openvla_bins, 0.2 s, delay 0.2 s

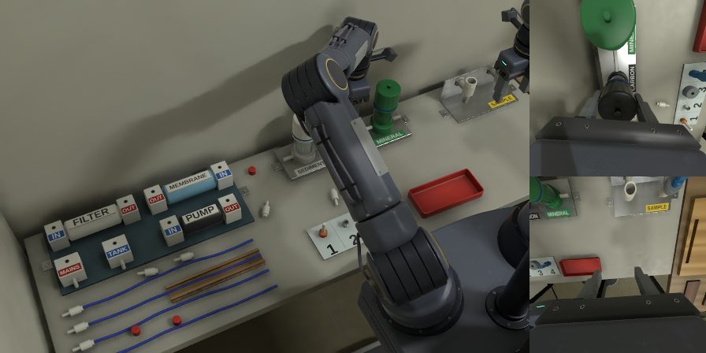R 543 -187 1457, 0 60 80, 91 -33 25, 60. L 196 -160 1557, 1 60 80, 25 78 -58, 58. Base. Camera 1281, 0 -60 -80

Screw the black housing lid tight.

128 128 128 128 128 128 140 128 128 128 127 75 55 163 128 128 128
